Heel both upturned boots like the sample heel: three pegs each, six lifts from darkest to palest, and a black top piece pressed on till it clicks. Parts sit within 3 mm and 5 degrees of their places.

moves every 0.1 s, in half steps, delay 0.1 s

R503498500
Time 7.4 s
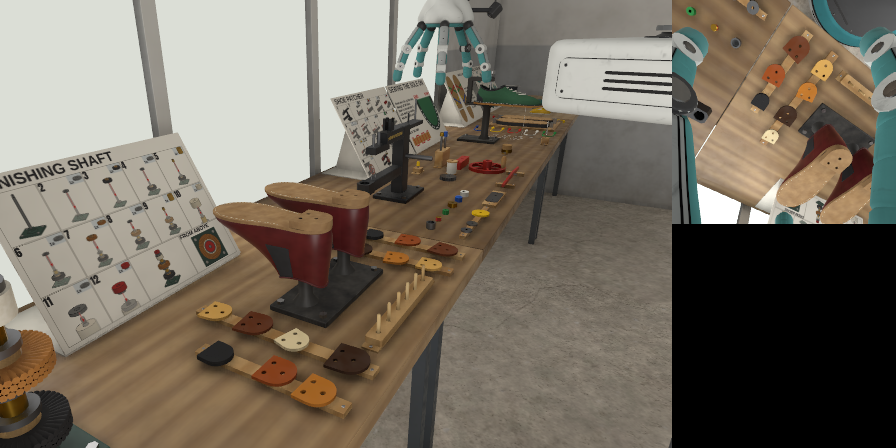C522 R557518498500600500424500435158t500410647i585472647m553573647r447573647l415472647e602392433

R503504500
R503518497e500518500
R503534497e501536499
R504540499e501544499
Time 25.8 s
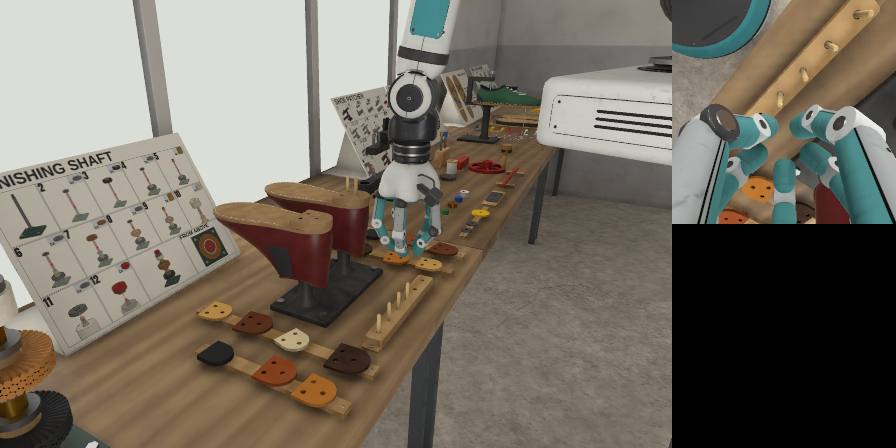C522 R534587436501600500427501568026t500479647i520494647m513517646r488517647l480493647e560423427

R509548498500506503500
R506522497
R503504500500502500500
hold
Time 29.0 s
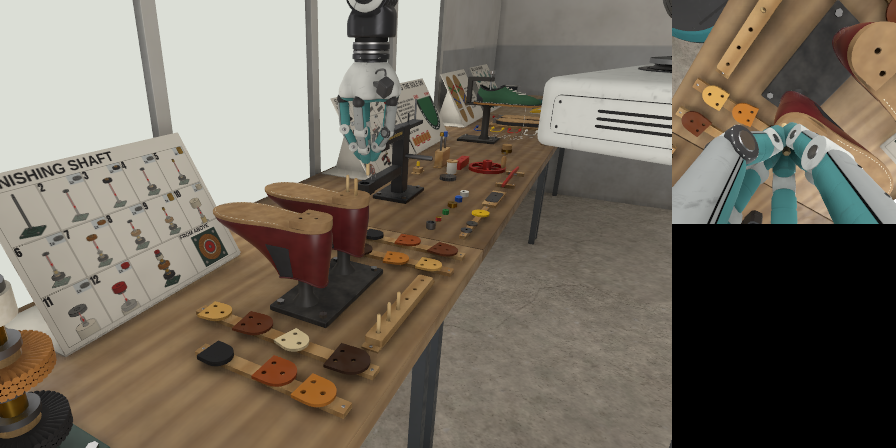C522 R515547453500600500430500571003t500491647i509497651m506509648r495507649l492498649e579408424

R447532558
R473540533
R494540508
R504524499
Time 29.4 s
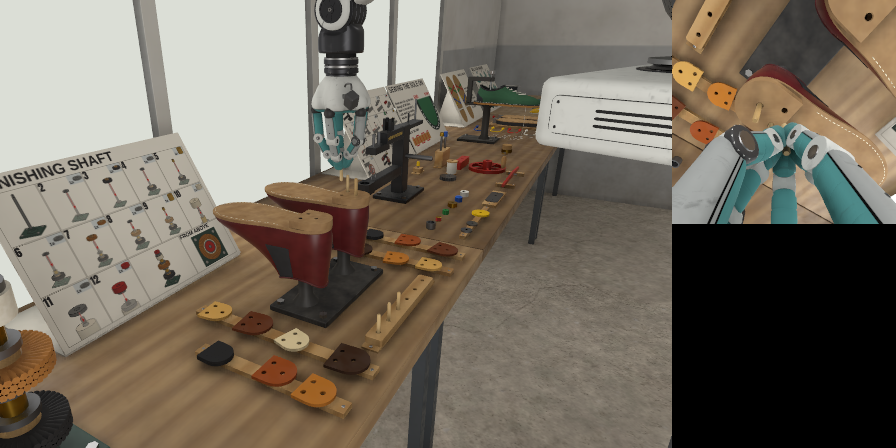C522 R506554464501600499430501571003t500491647i509497651m506509648r495507649l492498649e569417432

R504506499
R503498500i492503496
Rm497497498
R503500500
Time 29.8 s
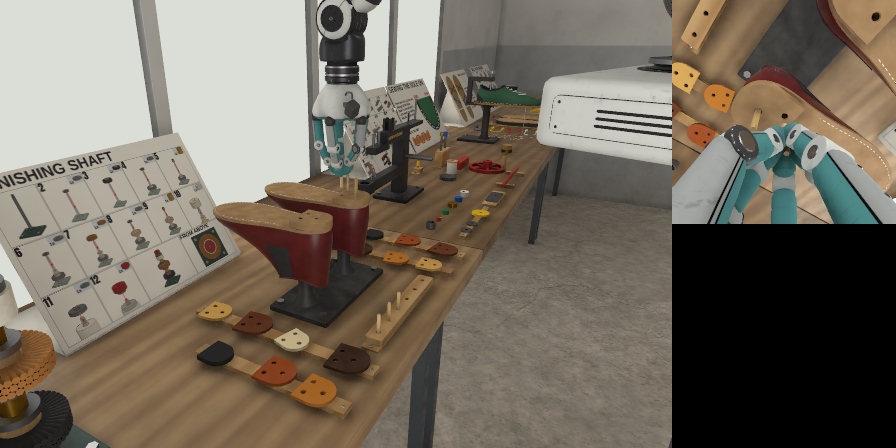C522 R506556463500600500430500571003t500492647i509497651m506509648r495507649l492498649e568418432

R503508500493500501500
R504518502489500502500
R504518502491500502500r504493495
R503516500
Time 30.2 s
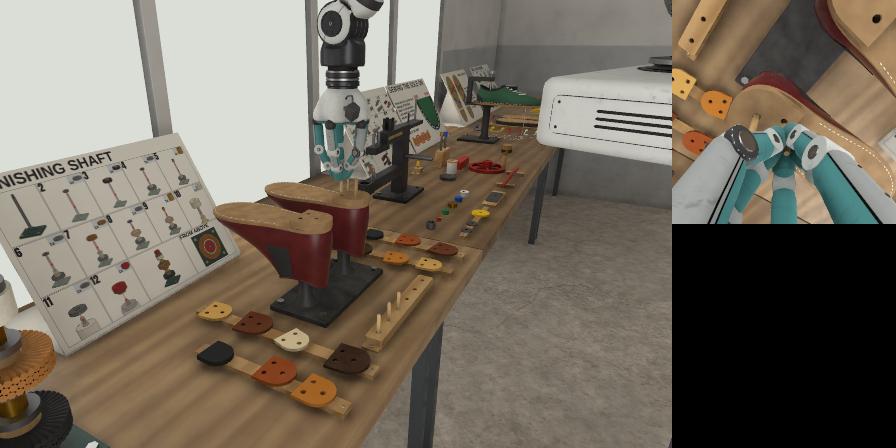C522 R506559464499600495430503571003t500492647i509498651m506509648r495507649l492498649e567420434

R503516500
R504518502r504493496
R504512502
Rm498496497
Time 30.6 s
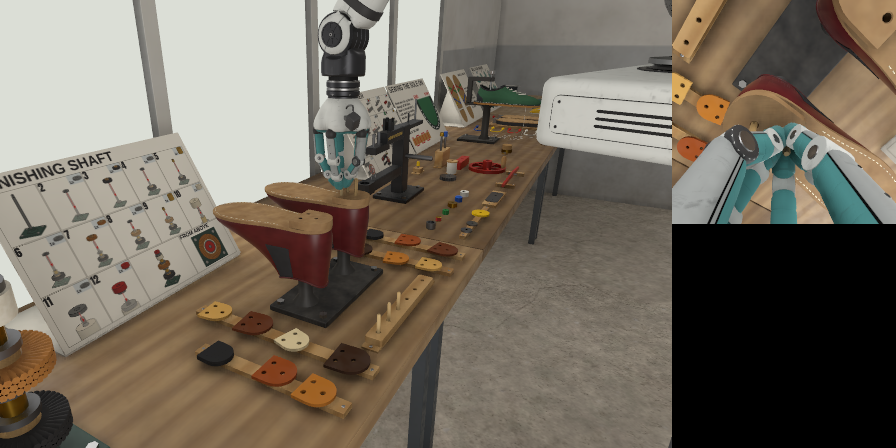C522 R506563464499600494430503571003t500492647i509498651m506509648r494507648l492498649e565422436

hold
hold
Rt500502499i496501498m499498499r502497498l503501498
R503496500t500499500i500499500m500500501r500499500l500500501
Ri501500498r500500499l499500499
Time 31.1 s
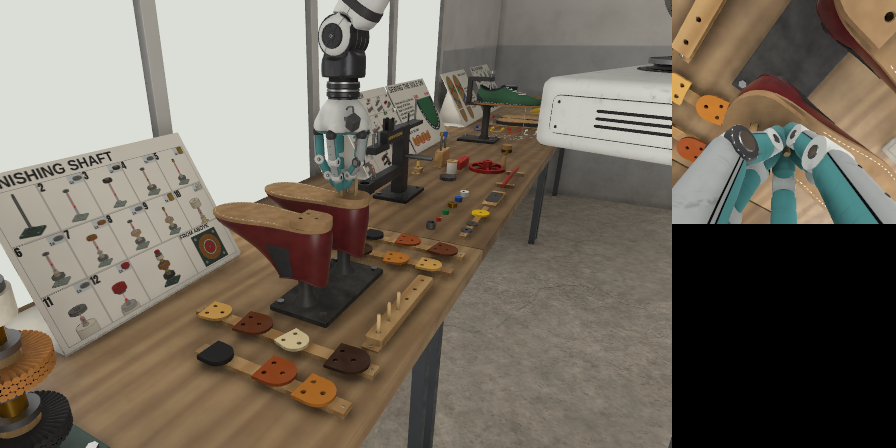C522 R506563464499600494430503571004t500491647i510497651m506509647r494508649l492498649e565422436

Rt500499500i501500498m500501500r499501500l499500499
Ri501500498r499501499l498500498
Rt500499500i502499499m501501499r499502500l498499499
R503494497t500495500i505498500m503504500r497504500l495498500
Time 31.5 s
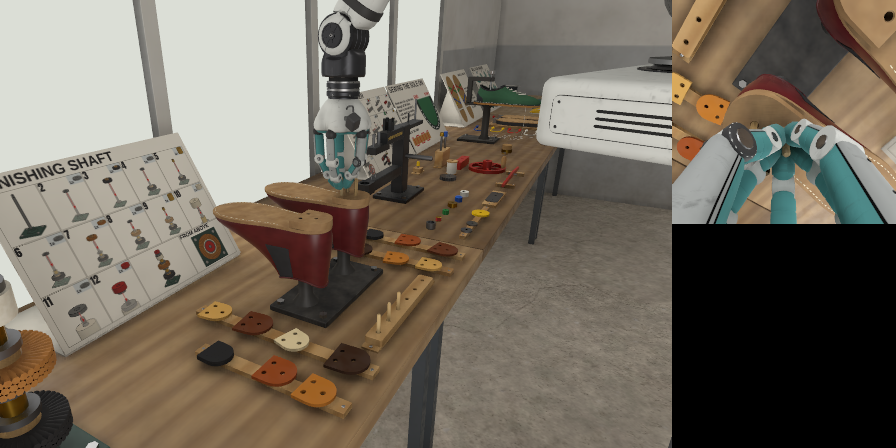C522 R506563464499600494430503571006t500490648i511497649m507510648r493508648l491498648e565422436

R503488497t500493499i506497498m504506499r497506499l492497499
R503470497504500499500t500491499i507497498m506507499r495507498l491497499
R508456490510498499500i506498499r496506499
R525462462510494499500t500496500i504499500m502503500
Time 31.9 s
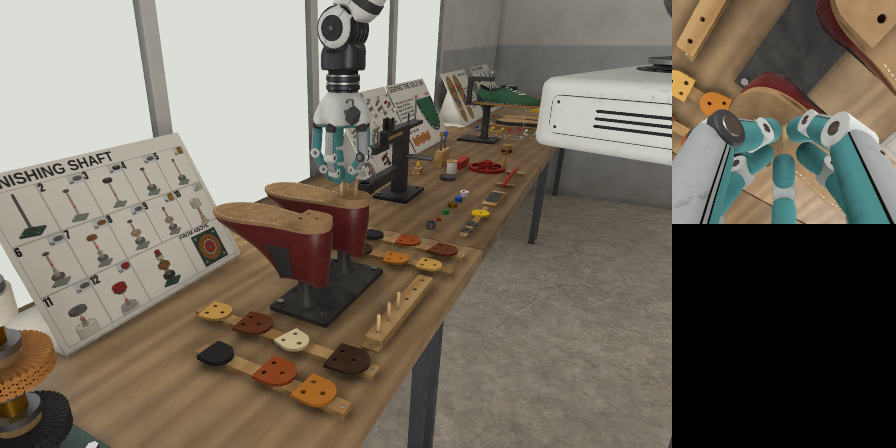C522 R506559463499600496430502571021t500482647i517494647m511516646r489514646l483495646e566421435

R543478429504488499500m500501500
R554494411501486499500
R556502409500486500500
R557514411500484500500m500499500
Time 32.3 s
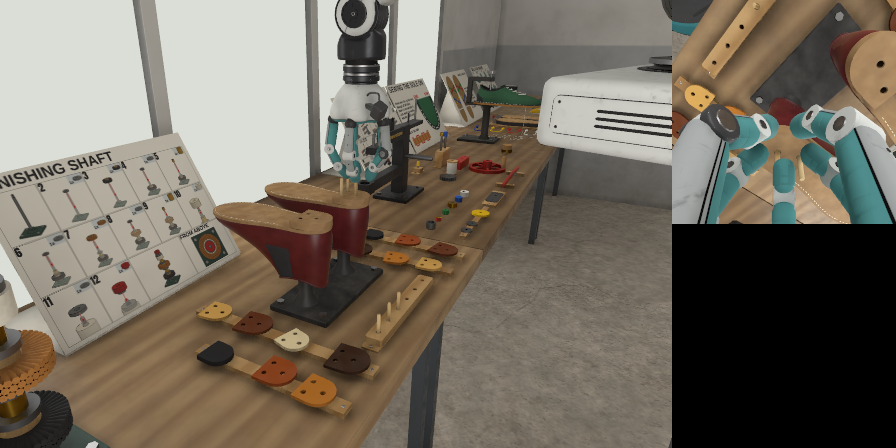C522 R515555448500600500424500565027t500479647i520494647m512518646r487517647l480494647e572413426

R555526415500482500500
R546552429500482500500
R537576448497482500500
R526594472497482500500
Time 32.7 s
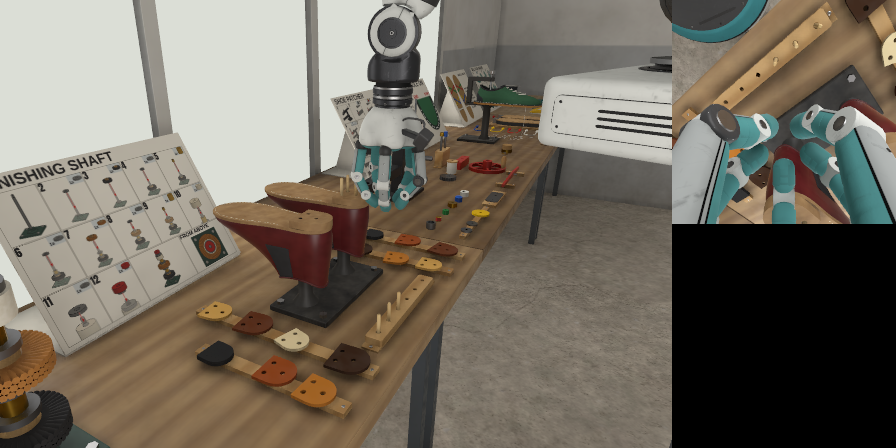C522 R525564431500600501416500554026t500479647i520494647m513517646r487517647l480494647e573411419

R519602488500484500500
R516602494500486500500
R513594494499486501500
R512572495499490501500
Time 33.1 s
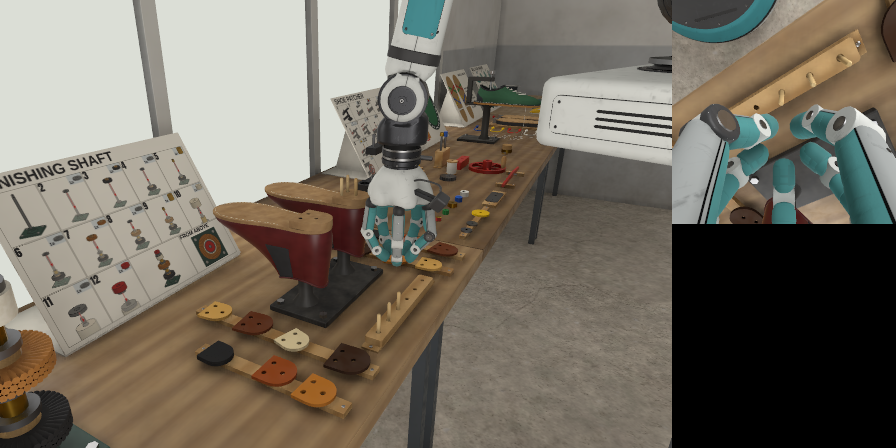C522 R529587428501600500410501544026t500479647i520494647m512517646r487517647l480494647e557424421

R509548498501494501500
R506524497501496501500
hold
hold
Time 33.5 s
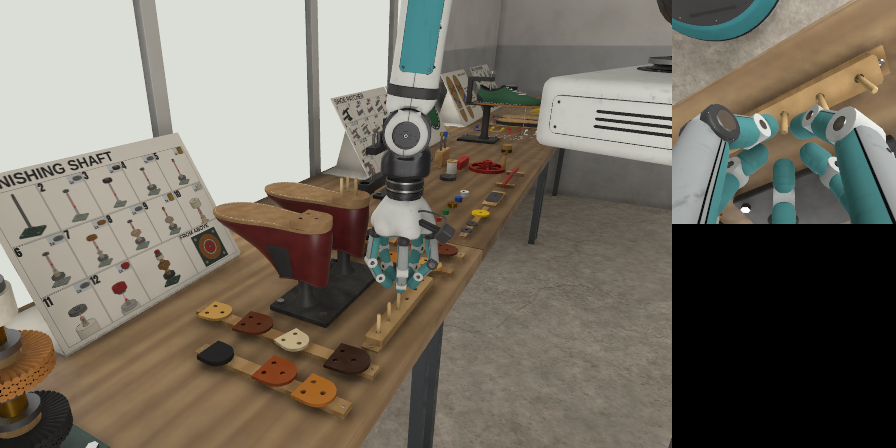C522 R530596427500600500408500540026t500479647i520494647m512517646r487517647l480494647e550433422

hold
R501520501t500502500i497501499m499499500r501498500l502500500
R501540501t500505500i494502500m497497500r503496500l505501500
R503534500t500505500m497496500r503496500
R503516500t500505500i495502500m497496500r504495500l505502500
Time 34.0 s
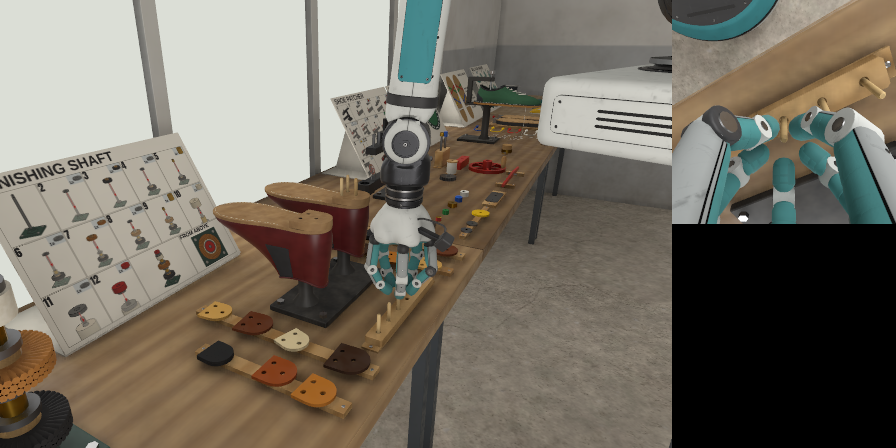C522 R530601427500600500408500540023t500481647i518494647m512516646r488516647l482494647e547437423

Rt500505500i494502500m497496500r504495500l505502500
Rt500505500i494502500m497496500r504495500l505502500
Rt500506500i494502499m497496500r504495499l506502500
Rt500506500i492502501m497495500r504495499l506502500
